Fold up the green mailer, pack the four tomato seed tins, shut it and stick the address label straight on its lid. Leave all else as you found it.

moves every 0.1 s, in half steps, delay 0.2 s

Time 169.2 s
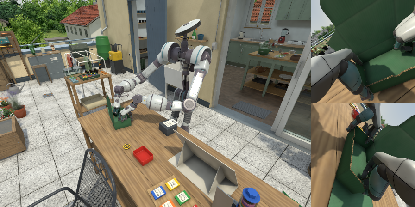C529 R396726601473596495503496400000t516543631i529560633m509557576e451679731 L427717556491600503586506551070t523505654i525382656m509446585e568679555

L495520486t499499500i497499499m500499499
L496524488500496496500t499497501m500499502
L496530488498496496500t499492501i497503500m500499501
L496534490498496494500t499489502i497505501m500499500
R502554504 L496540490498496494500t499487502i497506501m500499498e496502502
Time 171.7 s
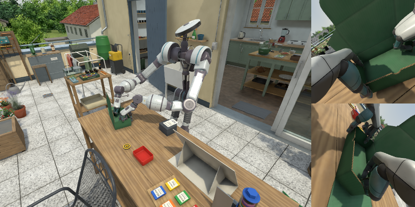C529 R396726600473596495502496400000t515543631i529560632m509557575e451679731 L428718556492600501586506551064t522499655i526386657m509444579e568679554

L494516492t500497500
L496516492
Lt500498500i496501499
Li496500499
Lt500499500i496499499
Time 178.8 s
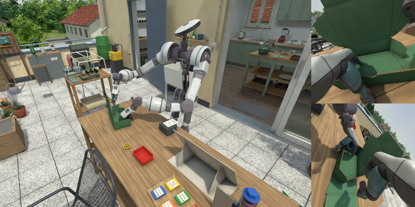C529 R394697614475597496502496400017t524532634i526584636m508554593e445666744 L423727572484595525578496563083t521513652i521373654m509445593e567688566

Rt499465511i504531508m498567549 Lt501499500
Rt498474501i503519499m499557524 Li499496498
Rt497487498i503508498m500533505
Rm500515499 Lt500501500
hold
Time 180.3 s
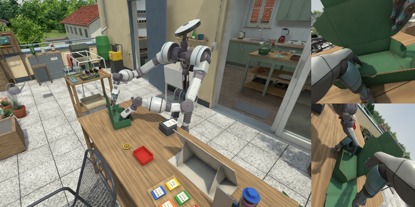C529 R394697614475597495502496400119t522487652i530630653m506630654e445666744 L423728572484595525578496563084t522513652i521371653m509445593e567688566

hold
Li499491496
hold
R494506500500498498500 Li499491495
R487510521500488494500
R478516543498476490500
R472518557497470486500 Li498495497
R472520561497468486500
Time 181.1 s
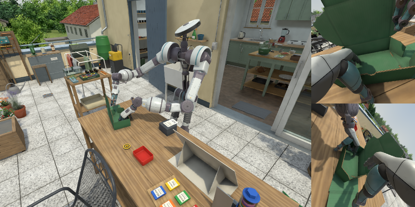C529 R393697617477597494508496400119t522487652i530630653m506630654e444665745 L423728572484595526578496562086t522513652i522367652m509445593e567688567

R474520561497468486500 Li498497498
R474524557497468486500 Li498498498
R478546547497474486500 Li497498498
R481574533496480488500 Li497499498
R489594516494488492500 Li497499499
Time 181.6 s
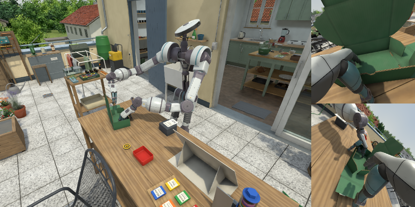C529 R387704634493599485536489407119t522487652i530630653m506630654e444660752 L423728572484595526578496562086t522513652i522367651m509445593e567688567

R492598506494496494500 Li497500499
R496578498496500496500
R496552498498500498500 Li497500499
R496526498 Li497501499
hold
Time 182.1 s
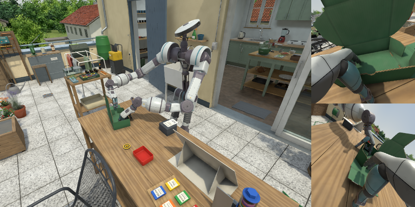C529 R386723636499598480541482410119t522487652i530630653m506630654e449669748 L423728572484595526578496562086t522513652i522368652m509445593e567688566

hold
Li497501499
hold
hold
R498502498 Li497501499
R500500498 Li497502500
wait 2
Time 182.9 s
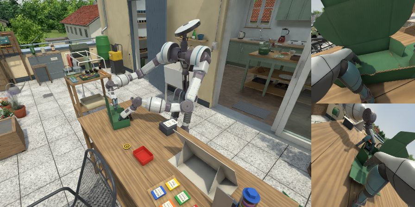C529 R386724636498598480540482410119t522487652i530630653m506630654e449669748 L423728572484595526578496562085t522513652i521368652m509445593e567688566

R496504498
hold
Rt500503501i500498501m500499500
R500502490t500508501i500492501m500495500
R505502480t500511501i500489501m500492500
R509502472t500512500i500489500m500490500
R511502472t500511500i500490500m500490500
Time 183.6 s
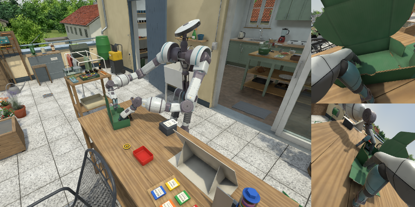C529 R387724635498598480540482410112t522493653i530623655m506626654e449669747 L423728572484595526578496562085t522513652i521368652m509445593e567688566

R511502472t499510500i500490500m500490500 Li498502500
R511502472t500510500i500490500m500489500
R511502470t500502500i500490500m500489500
R511502470i500490500m500489500 Li497503500
R511504468i500489500m500490500
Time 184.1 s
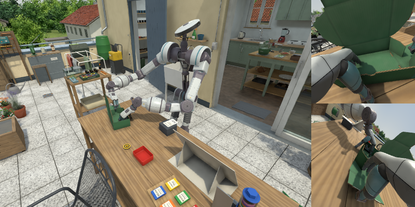C529 R390724628498598480540483410080t521506653i530605655m506607654e448671744 L423728572484595526578496562085t522513652i522368652m509445593e567688566

R513506465t500503501i500489500m500489500
R513506469i500489500m500489500 Li498503500
R509504478i500495500m500489500 Li498503500
R503504486502502500500t502502500i500495500m500495500
R504506490i500497500m500495500
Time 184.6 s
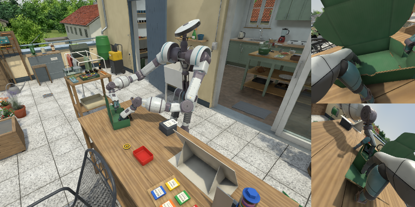C529 R393723621498598480541483410066t520502653i530587655m506590654e448672740 L423728572484595526578496562085t522513652i521369652m509445593e567688566

R504506490502500502500t501503500i500499500m501500500
R504504490502500502500t501516501i500494498m500497499
R504504490t502529500i500487496m500493498
R504504490504500500500t502534497i500483495m500491497
R502504492504500502500i500489497
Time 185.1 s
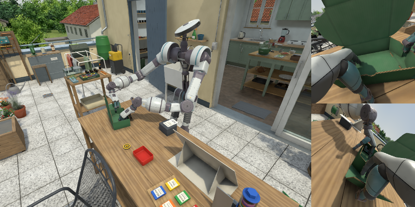C529 R394722619497598481540484410052t521511653i530580653m506586654e448672739 L423728572484595526578496562085t522513652i521369652m509445593e567688566

R502504490t503527493i499484496m501486498
R504504488502500500500t502524494i499488498m501487499
R505504484502500500500t502518496m500490500
R503504484502500500500t499497503i501526507m499515504
R503506486502500500500t499495503i501531507 Lt499500500i500504501
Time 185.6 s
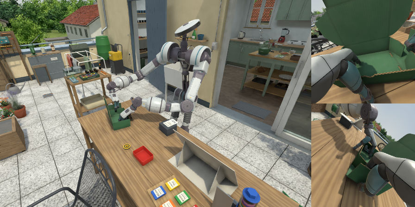C529 R394722619496599484540487409006t522535651i529557648m506567651e447672738 L423728571484595525578496563085t522513652i520368651m509445593e567688566

R502506488t499497502i501523504m500513502
Rt498504500m500504500 Li500504501
Rt498507500 Li501504501
R498502498500500500500t498509500m501500500 L498504498500500500500
Rt498511499i500502501m501499500 Lt500499500i501505501
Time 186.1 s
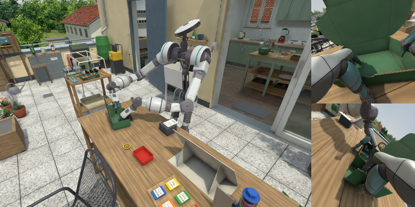C529 R395722617496599486540488409040t523524655i530584654m505585655e447672737 L423728571484595525578496563086t521513652i520368651m509445593e567688566

Rt498511498
Rt499510498
Rt499509498i500499500 L500506502i502497499
Ri500498500 Li502496498
R502510498t500507498 L502512504504502494500i502495498
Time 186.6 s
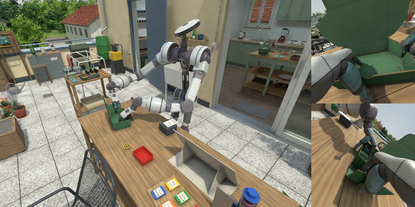C529 R394721617495599486540489409034t521531654i530586655m506584654e446671738 L422727570483595524577498563081t521512652i520375654m509445593e567688566

R504512498t500505498 L508526510508504488500t500501500i501494497
R506512498 L513534514509504484500i501494497
R506512498t501503499 L510534512i501496498
R506512494502498500500
R506510492504498500500t502503500
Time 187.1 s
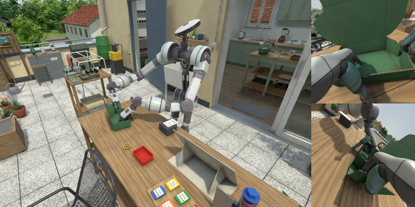C529 R395722617495599485539488409030t519534652i530584655m506584654e447672737 L424728572486595527578494562087t521513652i521366651m509445593e566687567

R506508490t503503500m500501500 Li501503501
R506508490504498500500 L502530504508504488500i501504501
R506508488504498502500 Li501505501
R508506488 Li501506502
R508506488t503506499
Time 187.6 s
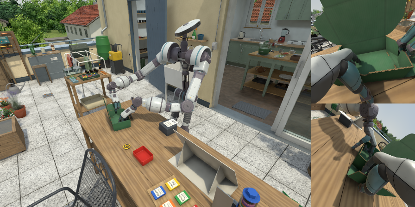C529 R395722616495599487539491409034t520530653i530584655m505584654e446672736 L424728572485596526578495562087t521513652i521365650m509445593e567688567

R506506488504498500500m501501501 Li502507502
R506506488t502509499 Li502508502
Rt502510499m502501501 Li502508503
Rt502512498m502500500 L500530504i502509503
R504508494500498500500t502513498 Li502509503
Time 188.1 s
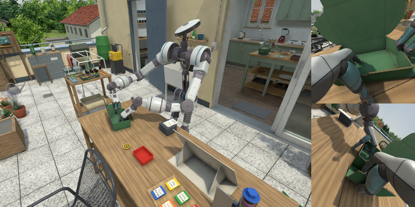C529 R396722615494599489539492408037t521527654i530584655m505585655e446671735 L424728572485596525578495563087t521513652i521366651m509445593e567688567

Rt502514498 Li502509503
Rt502514498 Li502509503
R502508496498498500500t502511498i500504500m501505500 Li501510503
R494510498496500498500t502506498i500507499m501509499 L502534504
R488512498494500496500t501501498i500510499m501514499 L504536504
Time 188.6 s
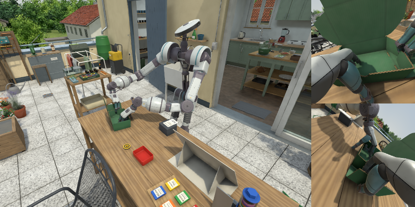C529 R396721615494599489539493408036t522528654i530585655m506585655e446671735 L424728572485596525578496563086t521513652i522367651m509445593e567688567

R488510494494500496500t500495499i500510500m500515499 L504538504i501510503
R490510490t499490499i500511500m500516499 L504538504i501510503
R494508488t499489500m499513500
R496506488498500500500t499489500 Li500510503
R496506488t500492500m498507501 Li500511503
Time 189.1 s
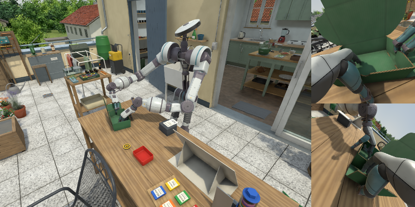C529 R395723614496599485539488409063t522519652i530601654m508604653e447673735 L424728571484595525578496562086t521513652i523368652m509445593e567688567

R494506488 Li500511503
R494506490t500497500m497504501 Li500511503
R494506490t500499501m497502502
R494506492t500502501i500499500m497504501 Li499512503
Rt500508501i500497500m498500501
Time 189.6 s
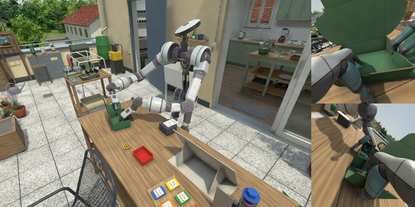C529 R396723612497599485539487409074t521510652i530602654m508607653e447673733 L424728571484595525578496562086t521513652i522368652m509445593e567688567

Rt500509500i500496500m498498500 Li499512503
hold
Rt501507500i500497500m498498501
R492508496t501508500i500496500m498498501
Rt500507500i500497500 Li500513503
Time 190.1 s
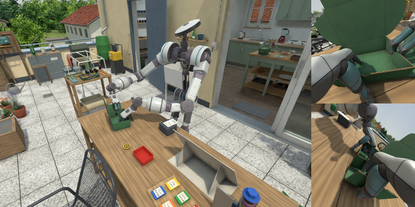C529 R396723612496599485539487409064t521517653i530598654m508604653e447673733 L423728572484595525578496562086t521513652i522368652m509445593e567688567

Rt500504500i500499500
Rt500503500i500501500m498502501
Rt500502500i500502500m498503501
R492510494t500505500i500499500m498502501
R492512496494500498500t501513498i500495499m498499500
R490512498490498496500i500494499 Li499513503
R492512494490500496500t501517498i500492499m499497500 Li499514503
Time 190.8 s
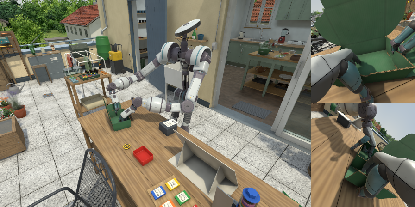C529 R396723612496599484539487409061t521518653i530596654m508601654e447673733 L424728571484595525578496562086t521513652i522368652m509445593e567688567

R496510488492500496500t501517498i500493500m499497500
R499508484494500498500t500517498i500494500m499497500 Li500514504
R501506482t500517497 Li501514504
R497502486504502502500t500514497i500493498m499496500
R497500486508502504500t501515497i500493498m499497500
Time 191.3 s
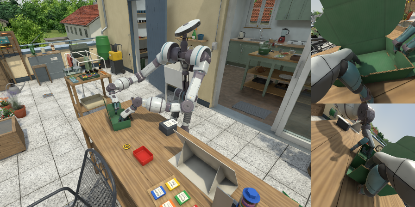C529 R395723612500597477540479411038t522531652i530585653m507594653e448675733 L423728572484596525578497562085t521513652i521368652m509445593e567688567

R499498486508502504500t501516497i500494499m499497500
R499496484508502504500t501517496i500496499m499496500
R501494482510504504500t501519496i500496500m499495500
R501492482510504504500t501520496i500496500
R501492482510502504500t502522495i500497500
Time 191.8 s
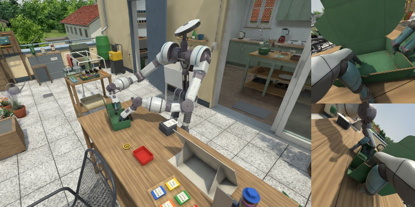C529 R396723611497598483540485410030t522532652i530576651m507590653e447674732 L423728571484596525578496562085t521513652i521369652m509445593e567688566

R501490484510502504500t502523494i500498499m499496499
R500494488508502504500t502519494i500494498m499493499 Li502512503
R496498496506502504500t501507499i500494499
Rt500500501i500498501m500498501
Rt500497502i500499501
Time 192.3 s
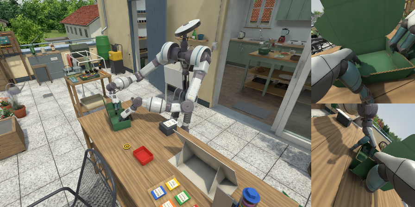C529 R397720608494599490540493408009t523550649i530573651m506584652e445672730 L424728571484595525578496562085t521513652i521370652m509445593e567688566

Rt499497502i500500501 Li501511503
Rt499497501 Li501511503
Ri500501501m499500501 Li501511503
Li501511503
R492502498496500498500i500499500 Li501511503
